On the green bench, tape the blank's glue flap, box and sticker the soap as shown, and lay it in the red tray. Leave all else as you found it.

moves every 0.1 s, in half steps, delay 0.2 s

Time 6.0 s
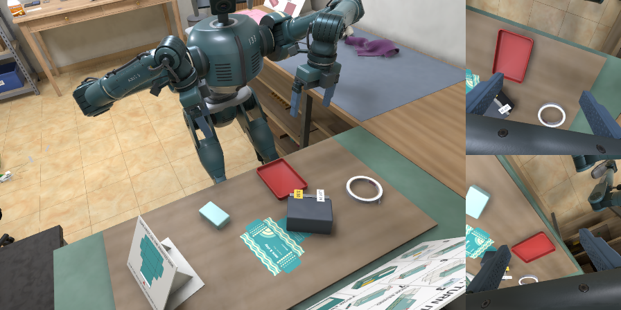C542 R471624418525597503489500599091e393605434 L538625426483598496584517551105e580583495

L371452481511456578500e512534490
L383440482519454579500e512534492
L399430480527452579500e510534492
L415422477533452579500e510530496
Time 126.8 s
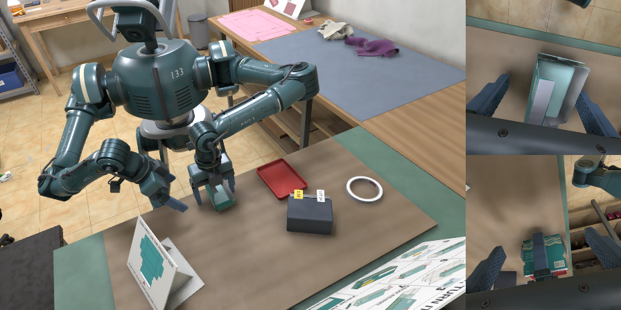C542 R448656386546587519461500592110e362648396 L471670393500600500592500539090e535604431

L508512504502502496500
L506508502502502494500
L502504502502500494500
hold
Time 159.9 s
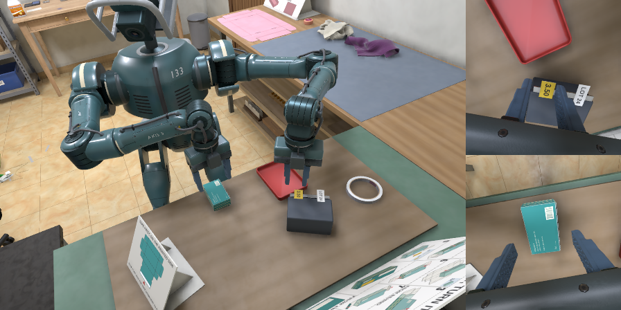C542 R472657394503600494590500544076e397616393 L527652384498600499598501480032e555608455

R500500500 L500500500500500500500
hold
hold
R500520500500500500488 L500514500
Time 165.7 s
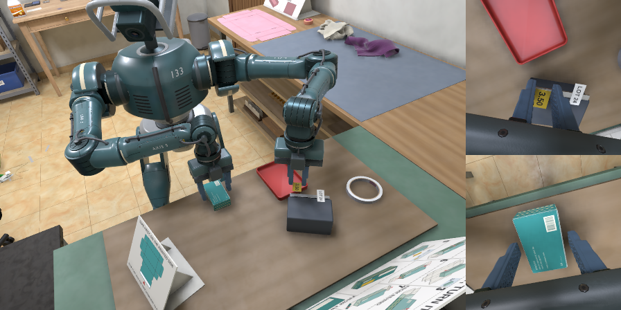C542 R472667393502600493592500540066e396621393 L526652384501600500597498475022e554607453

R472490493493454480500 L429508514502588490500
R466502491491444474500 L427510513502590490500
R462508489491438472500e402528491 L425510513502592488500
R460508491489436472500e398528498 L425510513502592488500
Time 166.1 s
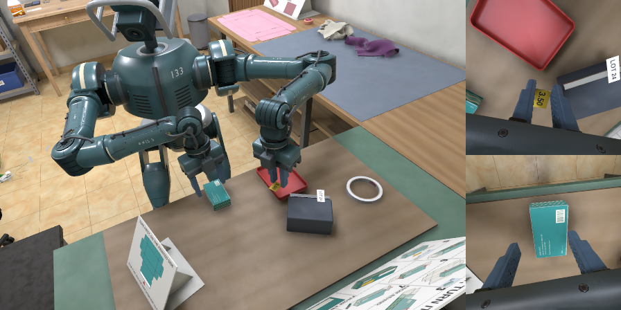C542 R468661392514599491581494558066e387620390 L514653387508600498569493428022e552607450

R460506491489436472500 L425510513502590488500
R460506493489436472500 L425510513502590490500
R460506493491436472500 L426510511502592490500e475496469
R458506493491436470500 L424510511500592488500e471492467
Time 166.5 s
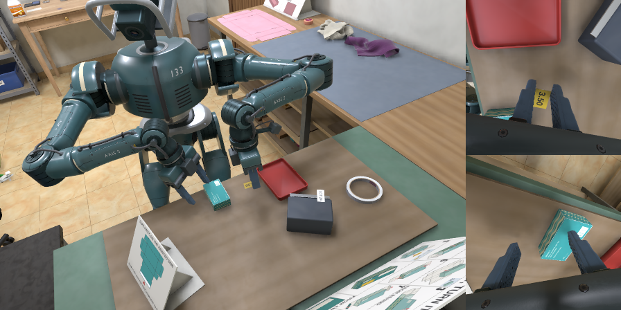C542 R460662390537593495545487589066e366626390 L498655390513599492508491401022e548606443

R456504494489436470500 L424510511500592488500e465490465
R458504497489440472500 L427510513502588490500
R464504497489444476500 L432508512502580490500
R470504495491454480500 L444506510500566492500
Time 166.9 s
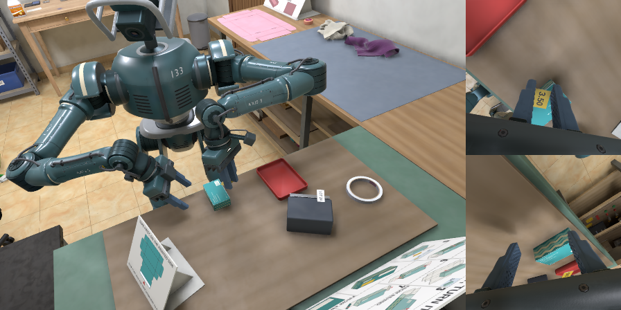C542 R451663389555583510497490599066e349635395 L482658393514598484443494418022e541605436

R478504497494468486500 L460506507500548494500
R486502500496480492500 L476504505500528498500
L490502502500512500500
hold
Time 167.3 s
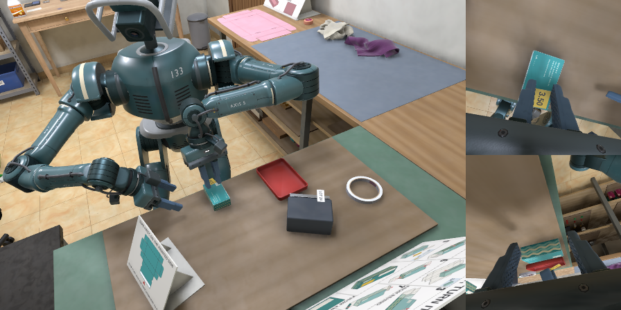C542 R444664388561575525464499593066e342640399 L470659395510597478411499455022e536605431

hold
L502514498504500500500
L502526498506500502500
L502526498
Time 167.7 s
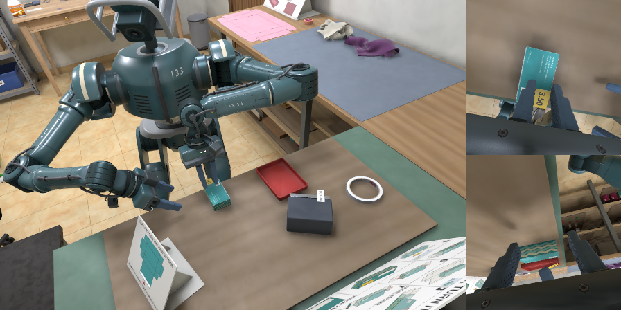C542 R444664388561574526460500592066e341640399 L469659395509597478409499460022e535605430

L502516500502500500500
R500500500 L500512502
L500510500
L500506500
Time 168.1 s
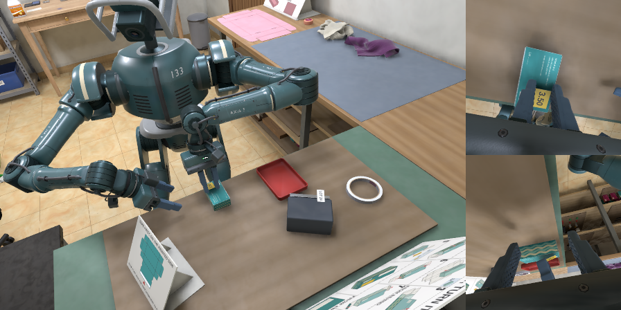C542 R444664388561574526460500592066e341640399 L469664395508598481408500460022e536608430

hold
hold
hold
L500502500500500500510
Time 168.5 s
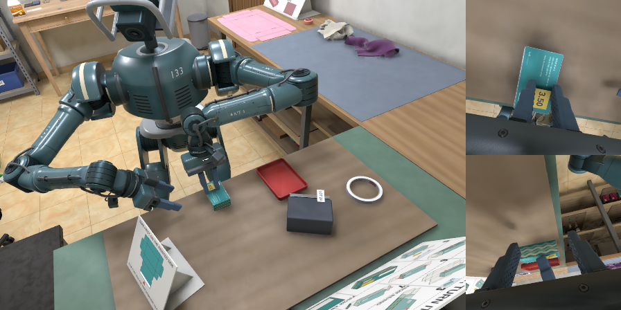C542 R444664388561574526460500592066e341640399 L469665395509598481408500460022e535608430

L500502500500500500506
hold
hold
hold
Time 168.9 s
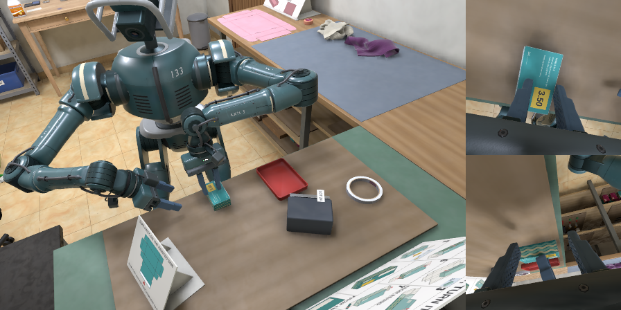C542 R444664388561574526460500592066e341640399 L469666395508598481408500460028e535608430

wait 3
L500498500502500502500
L500494502510502506500
L500490502520500509500
L498488502526500511500
L498488502526500511500
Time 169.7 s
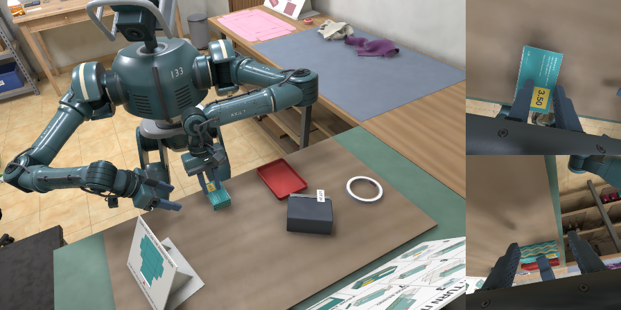C542 R444664388561574526460500592066e341640399 L469665395507598484408500460028e536608430

L500492502516500507500
hold
hold
hold
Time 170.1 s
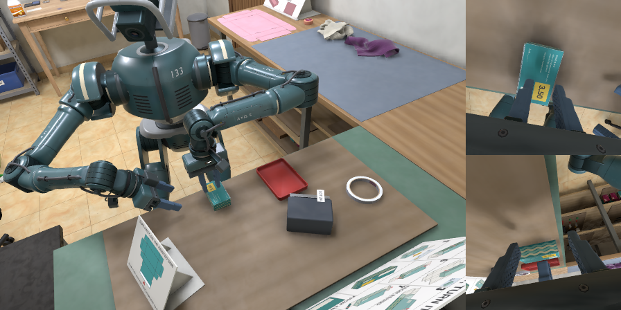C542 R444664388561574526460500592066e341640399 L469663396500600500408500460028e536609430

L494506510500500500472
L489510520
L491510516
L498510506
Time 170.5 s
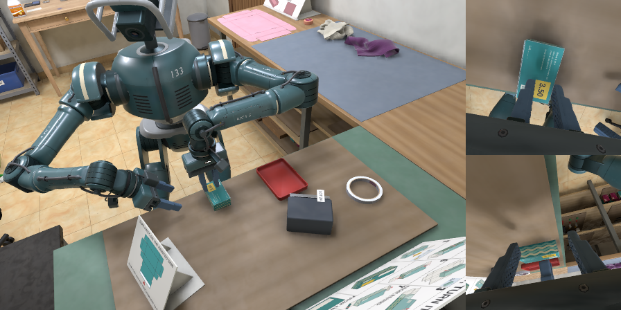C542 R444664388561574526460500592066e341640399 L468663397500600500408500460020e536610430

L500510502
L500508500
L500508500e502494502
L500508500e500498500
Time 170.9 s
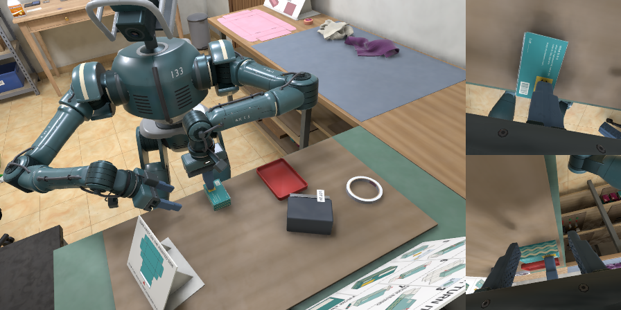C542 R444664388561574526460500592066e341640399 L467665399500600500408500460000e536611430

L500506500e500500500
hold
hold
hold
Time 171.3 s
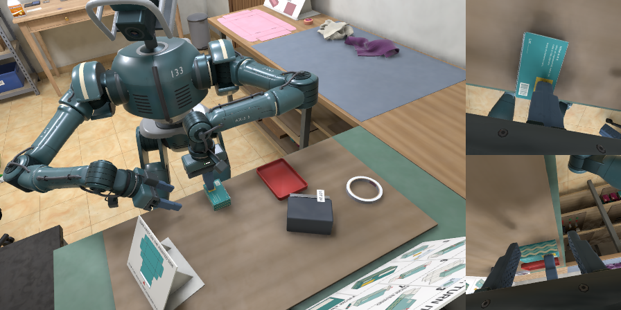C542 R444664388561574526460500592066e341640399 L467666399500600500408500460000e536610430

L500500500
L500494500
L498494504
L498498508
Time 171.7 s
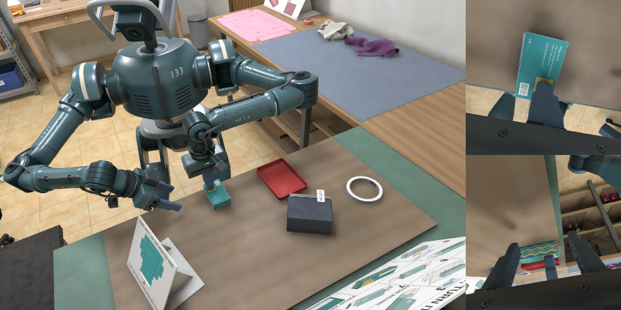C542 R444664388561574526460500592066e341640399 L467666399500600500408500460000e536610430

L498506508
L500514504
L500512500
L500508500
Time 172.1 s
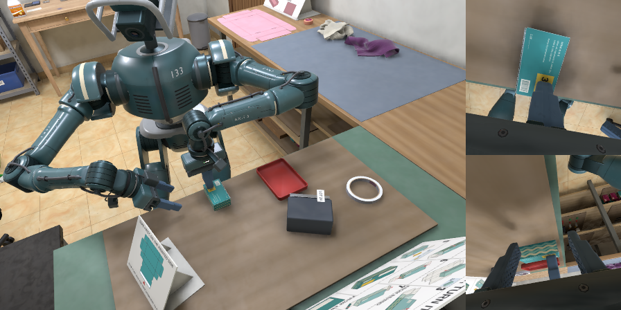C542 R444664388561574526460500592066e341640399 L467666400500600500408500460000e536610430

L500502500
L502494498
L506494488
L509496480
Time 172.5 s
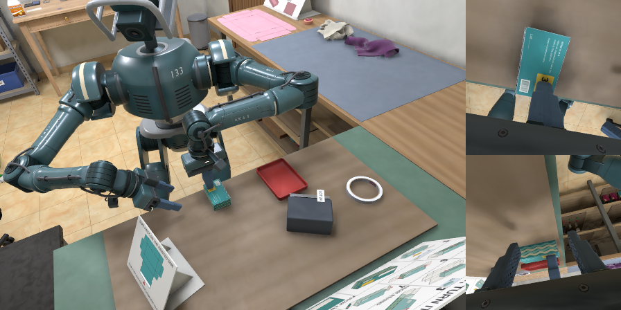C542 R444664388561574526460500592066e341640399 L467666400500600500408500460000e536610430

L506508486
L502514494
L500512500
L500508500
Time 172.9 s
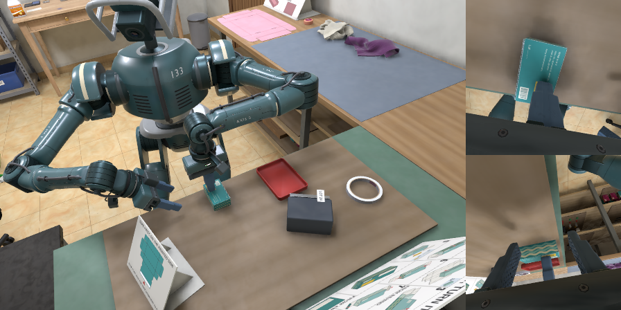C542 R444664388561574526460500592066e341640399 L468666397500600500408500460000e536610430

L500502500
L500492498
L502476494
L504466490
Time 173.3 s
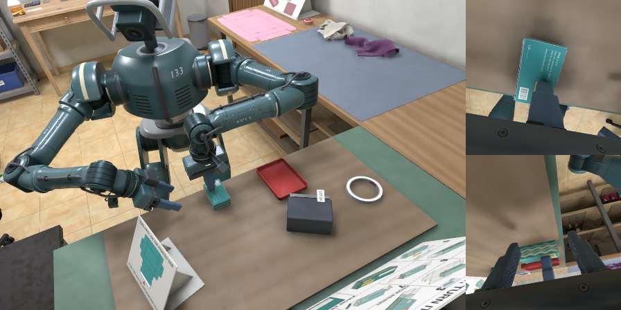C542 R444664388561574526460500592066e341640399 L468666397500600500408500460000e536611430

L504476492
hold
hold
hold
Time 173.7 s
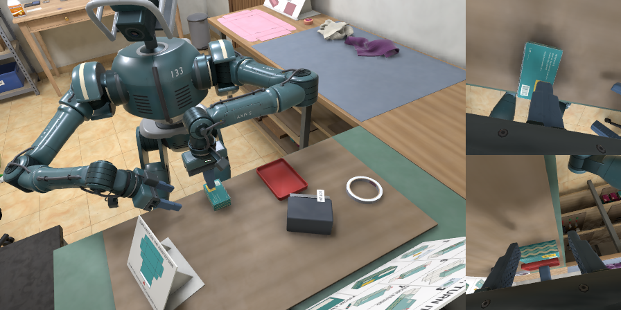C542 R444664388561574526460500592066e341640399 L469661396500600500408500460000e536608430

L516490497500484500528
L534480493500464500500
L556468490500444500500e529482531
L572462489500428500500e539478543
L587462487500414500500e540480549
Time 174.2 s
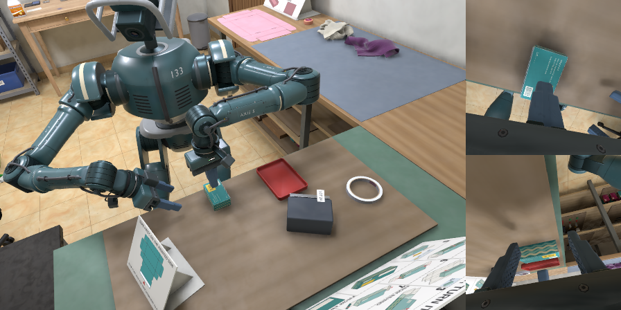C542 R444664388561574526460500592066e341640399 L472659395500600500414500449000e538608432

L591468485500408500500
L593478485500408500500
L593486485500408500500
L593494485500408500500
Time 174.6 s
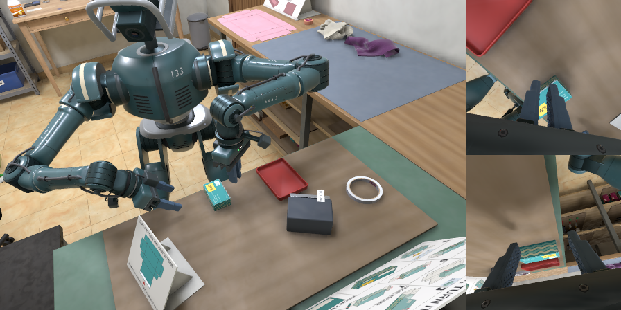C542 R444664388561574526460500592066e341640399 L489651392500600500457500410016e546604441

L593498485500408500500e523498537
L593502485500408500500
L593504485500408498500
L593508485500406498500
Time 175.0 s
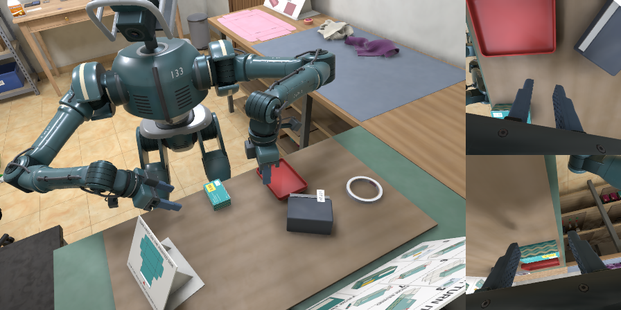C542 R444664388561574526460500592066e341640399 L509649388499600500524500403028e552605450

L591508485500408500500
L587510487500414500500e507502516
L576510489500424500500e504498508
L556506490498442498500
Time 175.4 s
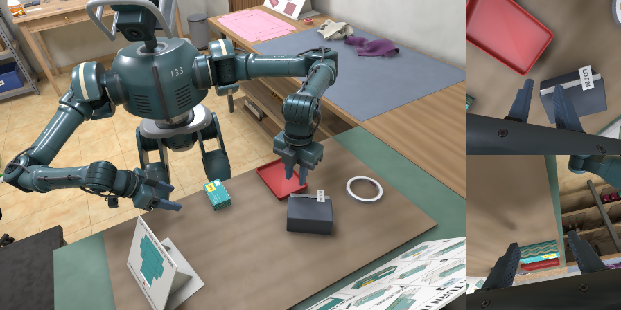C542 R444664388561574526460500592066e341640399 L528651385500600500580500440028e555606455

L538504493498462498500
L518504497500482500500
hold
L500500500
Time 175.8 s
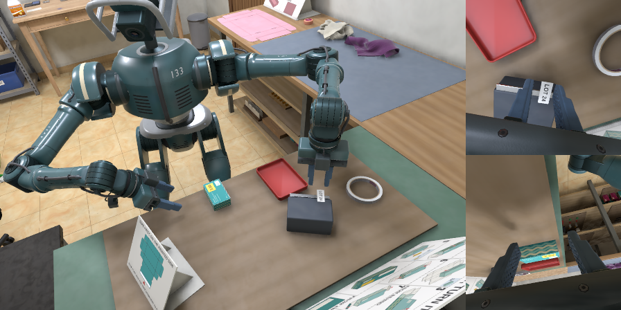C542 R444664388561574526460500592066e341640399 L541652383500600500598500480028e555606456

hold
L500502500
L498510500
L498520500
L500522500
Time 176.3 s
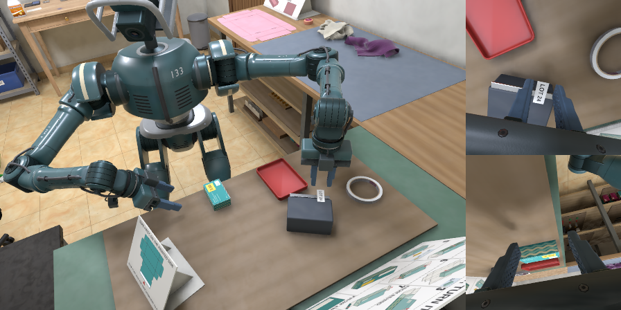C542 R444664388561574526460500592066e341640399 L542653383500600500598500482028e555606456

L500520498
L500516500
L500514500
L500508500
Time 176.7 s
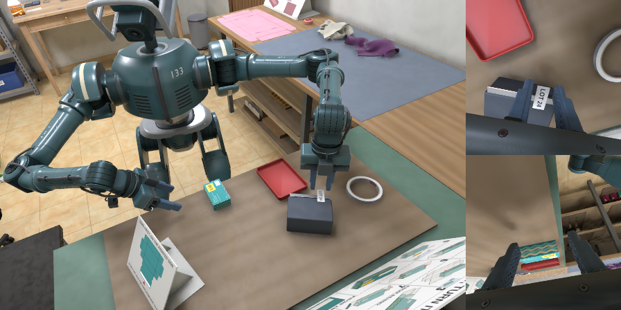C542 R444664388561574526460500592066e341640399 L542657383500600500598500482028e556608456

hold
hold
L500500500500500500497
L500500500500500500496
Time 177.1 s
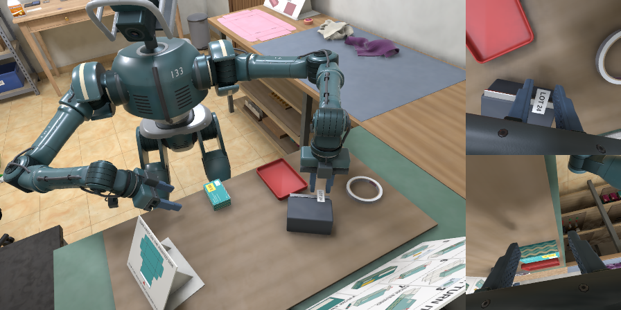C542 R444664388561574526460500592066e341640399 L542659383500600500598500482028e556609456

hold
L500500500500500500497
hold
L500500500500500500497
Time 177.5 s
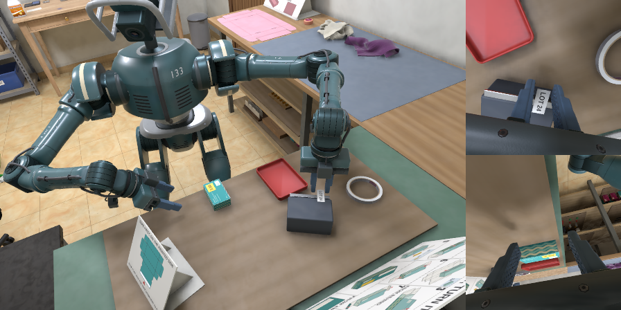C542 R444664388561574526460500592066e341640399 L542659383500600500598500482021e556609457

hold
L498500500500500500497
hold
hold
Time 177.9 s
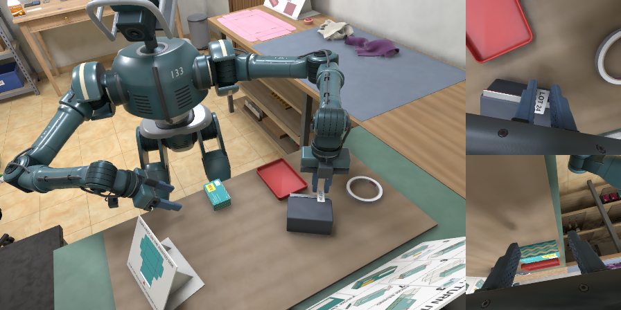C542 R444664388561574526460500592066e341640399 L542659383500600500598500482018e556609457

L498500500500500500496
L498500500500500500509
hold
hold
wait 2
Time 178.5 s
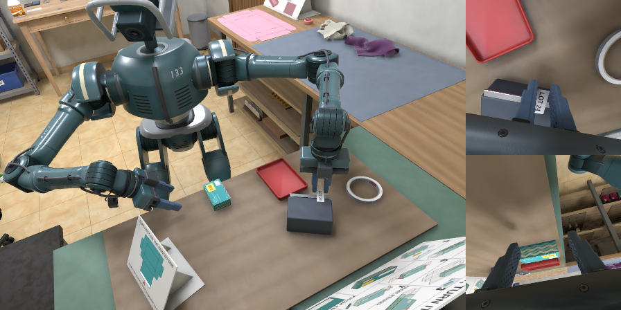C542 R444664388561574526460500592066e341640399 L542659383500600500598500482018e556609456

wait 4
L500494500
L500488500
L498480500
L500476500
L500474500
L500476500
